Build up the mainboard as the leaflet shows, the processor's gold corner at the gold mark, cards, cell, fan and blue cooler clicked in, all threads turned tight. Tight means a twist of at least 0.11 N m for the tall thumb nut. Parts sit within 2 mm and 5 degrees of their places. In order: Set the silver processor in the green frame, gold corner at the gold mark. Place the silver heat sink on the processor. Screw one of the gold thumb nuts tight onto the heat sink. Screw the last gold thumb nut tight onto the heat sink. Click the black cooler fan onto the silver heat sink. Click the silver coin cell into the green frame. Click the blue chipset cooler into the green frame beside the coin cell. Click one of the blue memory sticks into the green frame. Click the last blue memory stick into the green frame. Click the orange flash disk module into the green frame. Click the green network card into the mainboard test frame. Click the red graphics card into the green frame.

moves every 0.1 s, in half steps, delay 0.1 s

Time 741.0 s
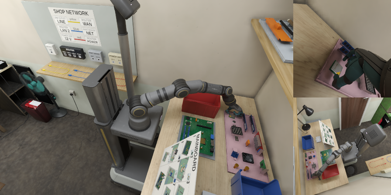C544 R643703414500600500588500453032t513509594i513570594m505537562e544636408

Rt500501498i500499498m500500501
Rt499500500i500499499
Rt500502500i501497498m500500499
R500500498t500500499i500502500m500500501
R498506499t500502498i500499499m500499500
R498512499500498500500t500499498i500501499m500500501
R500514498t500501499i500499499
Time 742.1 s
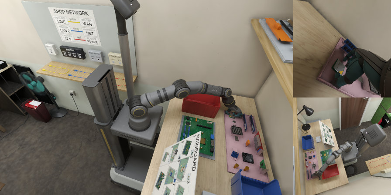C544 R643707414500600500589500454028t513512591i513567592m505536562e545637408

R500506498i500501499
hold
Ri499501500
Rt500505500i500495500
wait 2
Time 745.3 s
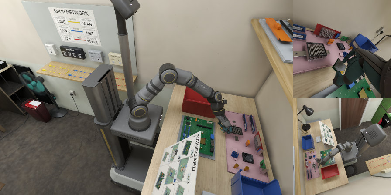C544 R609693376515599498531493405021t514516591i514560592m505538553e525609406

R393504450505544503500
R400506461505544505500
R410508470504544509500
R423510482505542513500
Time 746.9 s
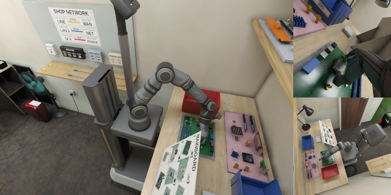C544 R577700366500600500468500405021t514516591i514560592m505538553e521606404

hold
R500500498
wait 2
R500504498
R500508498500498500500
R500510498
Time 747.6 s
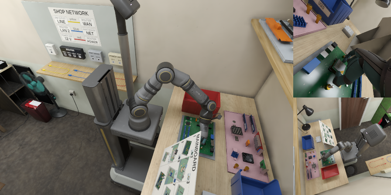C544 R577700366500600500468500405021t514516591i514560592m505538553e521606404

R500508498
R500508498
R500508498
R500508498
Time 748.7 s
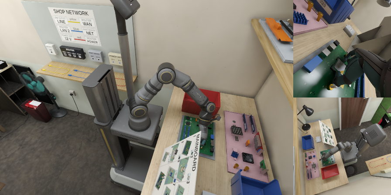C544 R577703365500600500469500405021t514516591i514560592m505538553e522607405

R500506498
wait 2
Rt499506498i501493498
Rt500502499i501497499
Rt500499500i500501500
Rt500498500i500501500
Rt500497500i500502500
Rt499496501i499503500
Rt499496501i499503500
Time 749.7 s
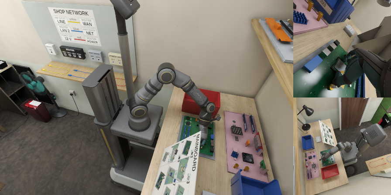C544 R577703365500600500469500405022t514515590i514561592m505538553e523607405

Rt499495501i499503500
R498500500
R498494500i499503500
R500486498t501496500i499503500
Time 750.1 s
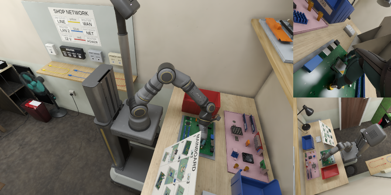C544 R576703366500600500469500405027t512512591i513564591m505538553e522607405

R500478498t501498500i500502500
R500472498t501501500m500499502
R500468500
R500468500t501502500m500499503
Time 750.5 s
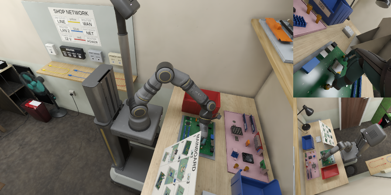C544 R576699366500600500469500405029t513510591i513566592m505537554e521606404

R501466498t500502499i500499500m500500505
R501468498m500500505
R501478498m500500505
hold
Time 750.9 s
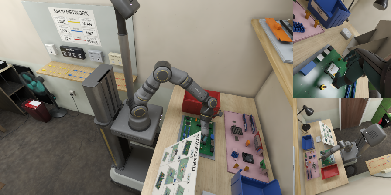C544 R577693365500600500469500405026t513512590i513566592m505536559e518604404

Rm500500502
hold
Rm500500501
hold
Rt500499503i500503504m500500504
Rt501494510i501510511m499503519
Rt502486513i502518512m499523536
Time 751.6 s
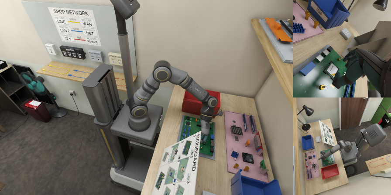C544 R577693365500600500469500405028t513512592i513568595m505536565e517604404

Rt501480509i504518507m500544537
Rt499484503i505509502m501547522
Rt498491500i504504500m501529506
Ri503502500m501515500
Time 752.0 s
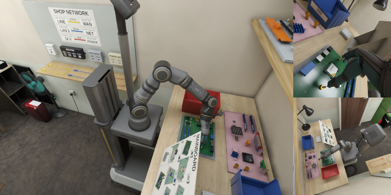C544 R577693365500600500469500405079t514492604i518587604m505580606e517604404

hold
hold
R514496505496500484500t500502500i500495501m500497499
R531492509490498469500t500504501i500495501m500496500
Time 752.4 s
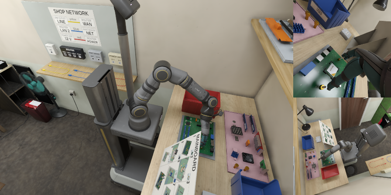C544 R577693365500600500469500405081t513490603i520589604m505589606e517604404

R553486516489498462500t500507501i500495501m500495500
R573484521489498462500i500496500m500495500
R595486526492498467500t500506501i500498500m500498500
R610488529493496473500t500502500m500499500
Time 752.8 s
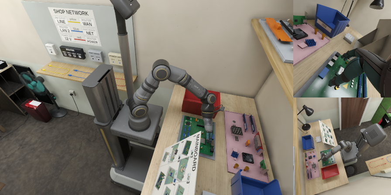C544 R588690369523597493470500404073t513497605i520582606m505582605e516603406

R617490531495496479500t500503500i500499500m500498500
R619492533495496479500t500508501i500496501m500495500
R617496531497498478500t500499500i500499500m500499500
R612500528497498480500
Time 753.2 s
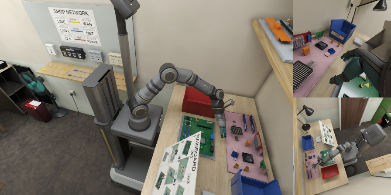C544 R610689375537592490472501404065t513503605i520580606m505579605e526611410

R601504525497498486500
R590510521496496493500
R570518516
R550524510498496500500
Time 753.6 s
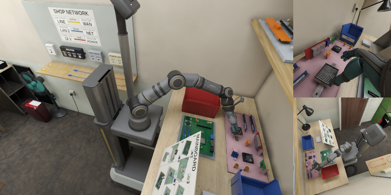C544 R629690380544589489474501403070t513499605i520580605m505581605e537623412

R528526506
R511522502
R501514498
hold
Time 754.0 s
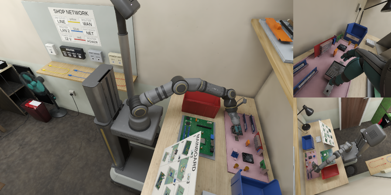C544 R634694381544589489475500403070t513499605i520580605m505581605e542632411

hold
R498500499
hold
hold
R500508498
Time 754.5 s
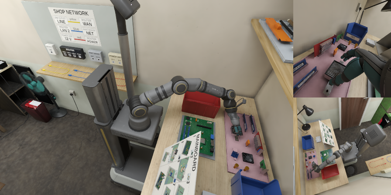C544 R634695381544589489475500403070t513499605i520580605m505581605e542632411

R500518498
R500522498
R500522498
R500518498
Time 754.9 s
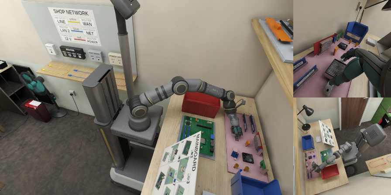C544 R634697381544589489475500403070t513499605i520580605m505581605e542633412

R500516498
R500512498
R500508498
R500504498
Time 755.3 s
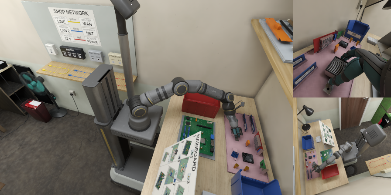C544 R634701381544589489475500403070t513499605i520580605m505581605e543635412

hold
Rt500501500i500498500m500497500
Rt500504500i500496500m500495500
Ri500496500m500495500
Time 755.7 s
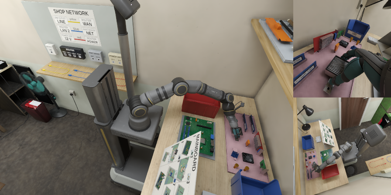C544 R634701381544589489475500403068t513499605i520579605m505579605e543635412

Rt500503500i500496500m500495500
Rt500503500i500496500m500495500
Rt500503500i500496500m500495500
Rt500503500i500495500m500495500
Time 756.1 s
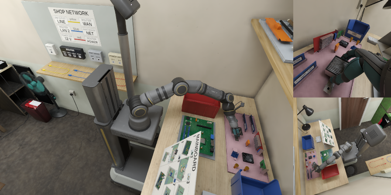C544 R634701381544589489475500403058t513503605i520574605m505573605e543635412

Rt500503500i500496500m501500500
Rt500498500i500495500m500501500
Rt500503500i500499500m500497500
Rt500512500i500495500m500493499
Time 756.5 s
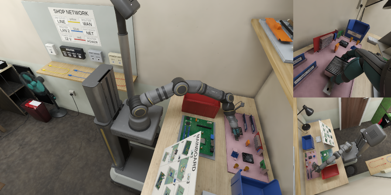C544 R634701381544589489475500403055t513504605i520570605m506572605e543635412

Rt501521498i500492499m500490498
R500496498t501521498i499491499m500490498
R500484498500502500500t501521497i499490499m499489498
R498466499i499489499
R489444497
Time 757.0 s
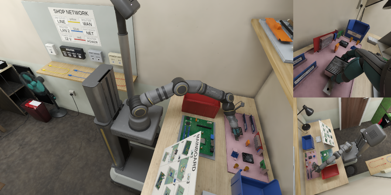C544 R634701381544589489475500403051t513507605i520570605m506570605e543635412

R473430492500502500500
R445430485e453418495
R419440479500502500500
R397458474500502500500
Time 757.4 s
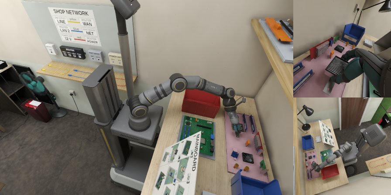C544 R630690380544589488474500404051t513507605i519570605m505570605e538626411

R388474470500504500500
R383486469
R383492467500504502500
R385496468
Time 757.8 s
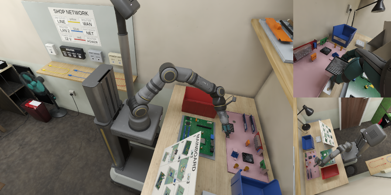C544 R610684375544589488472500404051t513507605i519570605m505570605e523609410

R390500469500504502500
R399504473
R412508476500504500500
R427510481
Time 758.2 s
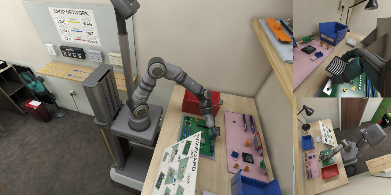C544 R589684369544589487471501404051t513507605i519570605m505570605e509600406

R442514483500504502500
R462518489
R480522493
R493520496500502500500
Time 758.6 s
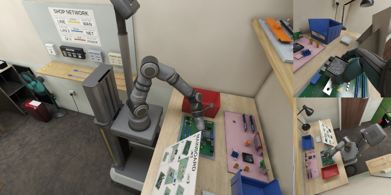C544 R578686366543589486469501405051t513507605i519570605m505570605e502597403

R498516499
R500510498
R500506500
R500504498
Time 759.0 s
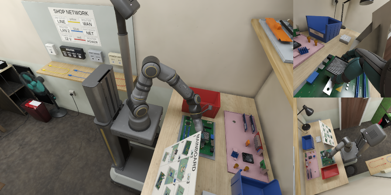C544 R577690366543589486468500405051t513507605i519570605m505570605e504598404

hold
R500502498
hold
hold
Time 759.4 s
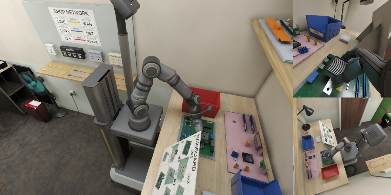C544 R577690366543589486468500405051t513507605i519570605m505570605e504598404

hold
R501504498
R501508498500498500500
R501510498
R500508498
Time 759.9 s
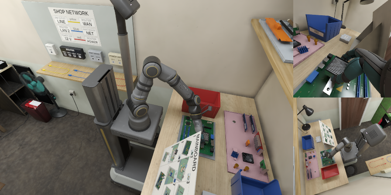C544 R577691366543589486468500405051t513507605i519570605m505570605e505598405

R500510498
R500512498
R500514498
R500514498
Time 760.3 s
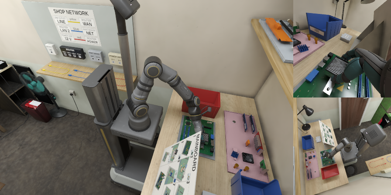C544 R577694366543589486469500405051t513507605i519570605m505570605e506599405

R500512500
R500510500
hold
hold
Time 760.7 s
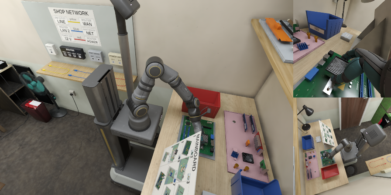C544 R577696366543589486469500405051t513507605i520570605m505570605e508600406

R500502498
R500504498t501516499i499492500m500492499
Rt500505500i500497500m500497500
Rt500499500i500501500m500501500
Ri500501500m500501500
Rt500499500i500502500m500502500
Rt500498500i500503500m500503500
Rt500495500i500506500m499508500
Rt499495500i500506500m499509500
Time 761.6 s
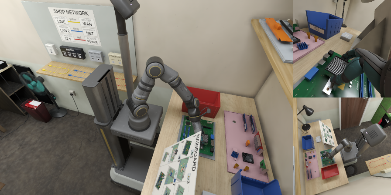C544 R577696366543589486469500405056t514504605i520572605m506571605e508600406

Rt499498500m499509501
Rm499507501
R500498498
R500486498
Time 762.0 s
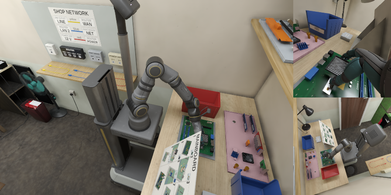C544 R577696366543589486469500405066t513500605i520578605m506579605e508600406

R503470495500498502500t500503500i500498500m500499500
R520458481501490504500t500508500i500492500m501490500
R540458461501480506500t500512500i500488500m501489500
R563468439500474508500t500511500i500489500m500488500
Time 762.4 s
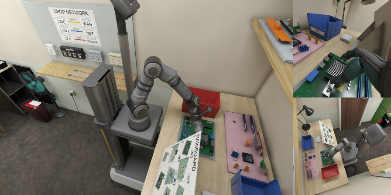C544 R578692365542590487471500404061t513503605i520575605m505578606e506598405

R579480425498470511500t500511500i500490500m500488500
R589490419497470515500t500503500i500495500m500495500
R595494415498470519500t500502500i500496500m500494500
R597498415498470519500t500503500
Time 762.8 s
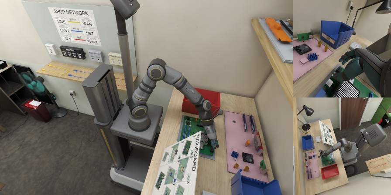C544 R591687353537593494488498401036t513515605i520562605m506564606e512601402

R594500413496470519500t500504499i500497499m500497499
R591502418496470519500t500501500i500499500m500499500
R586504423497470521500t500501500
R578508432497470523500i500501500
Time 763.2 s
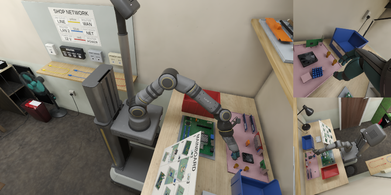C544 R608687338525597498508496400030t513518604i520560605m505561605e526611393

R568512440496470528500
R553520454498470527500
R539526468498472527500
R520528481500480518500
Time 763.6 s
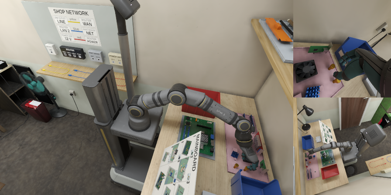C544 R621689327508600500527498404030t513518604i520560605m505561606e537625382

R508524492
R500514498
hold
R500500500
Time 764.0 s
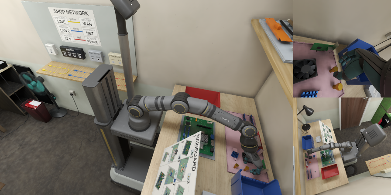C544 R623694324500600501536501407030t513518604i520560605m505561606e540633378

hold
hold
R500508500
R500516500498498500500
R500520500
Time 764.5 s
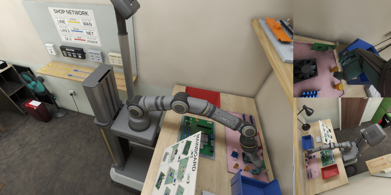C544 R623694324500600500536500407030t513518604i520560605m505561606e540633378

R498518500
R498514499
R500510498
hold
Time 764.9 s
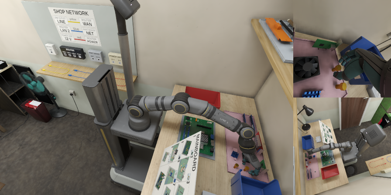C544 R623698324500600500537500407030t513518604i520560605m505561606e540634378

R500502500
hold
Rt500505500i500496500m500494500
hold
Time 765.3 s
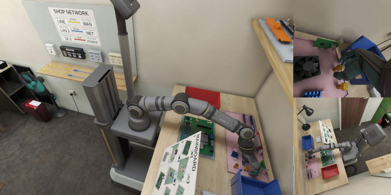C544 R623699324500600500536500407030t513518605i520560605m505561606e541634378

Rt500505500i500496500m500494499
Rt500504500i500496500m500494499
Rt500504500i500496500m500495500
Rt500504500i500496500m500495500
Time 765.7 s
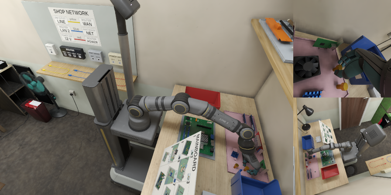C544 R623699324500600500537500407017t513524605i520555605m505552605e541634378

Rt500504500i500496500m500495500
Rt499500500i500496500m500500499
Ri500496500m500501499
Ri500495500
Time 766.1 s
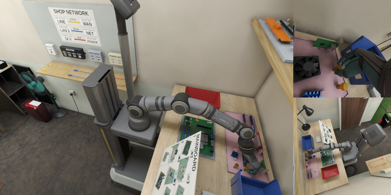C544 R623699324500600500537500407013t513525605i520550605m506550605e541634378

Rt501505499i500500499m500498500
Rt501510498i499499499m500496499
R500490500t501508498i499500499m500497499
R500474500i499498499m500497499
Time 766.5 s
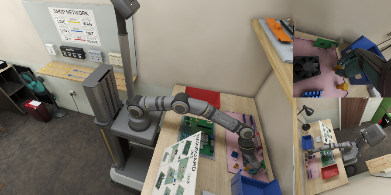C544 R623699324500600500537500407011t513527605i520550605m506550605e541634378

R499454502497496495500t501507498i500496499m499496499
R493440506492488483500m499495498
R479432524486482475500t501507498
R458434549483478471500
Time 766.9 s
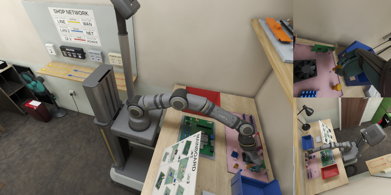C544 R623692325504600497539496408011t513527604i520550605m505550605e538629380

R439446572483476473500t500508498
R429464587487476479500t500509497
R422480593491474488500t500510497i499495498m500495498e419430575
R422490595495474495500t501511497e418444559
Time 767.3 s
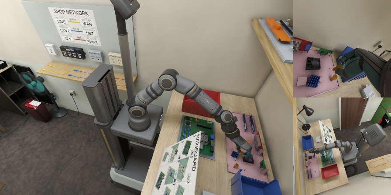C544 R613681338524596488551477417010t513527604i520550605m505550605e525609394

R422496595496476501500m500494498
R422500595499476502500
R424504595499476502500
R427506590497476503500
